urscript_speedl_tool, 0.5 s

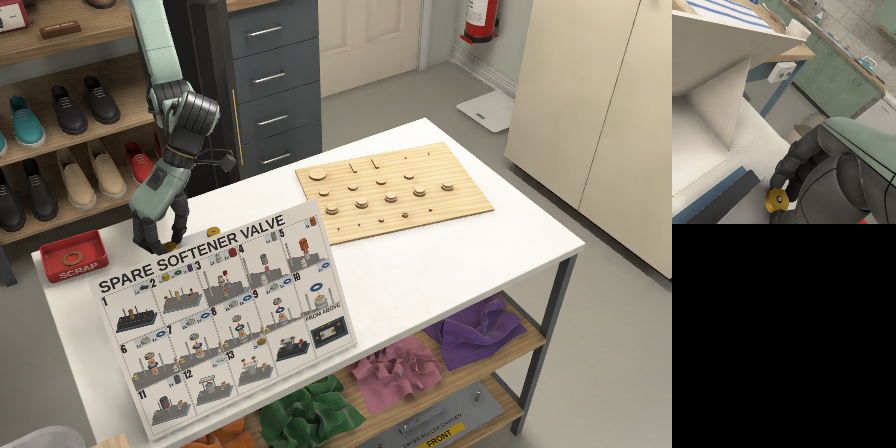R -336 888 958, 0 100 0, -70 0 -71, 17, tips 14 38 148, 31 75 150, 8 73 149, -14 50 68. Base. Camera 1042, -1 66 75, 100 1 0

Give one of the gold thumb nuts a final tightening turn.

speedl(in_tool([-0.001, 0.001, 0.001, -0.01, -0.02, 0.26]), a=5)
rq_move(250)
set_thumb([0.004, -0.001, 0.002])
set_index([0.000, 0.000, 0.000])
set_middle([0.000, 0.000, 0.000])
set_ring([0.000, 0.004, -0.001])
set_base([0.000, 0.000, 0.000])
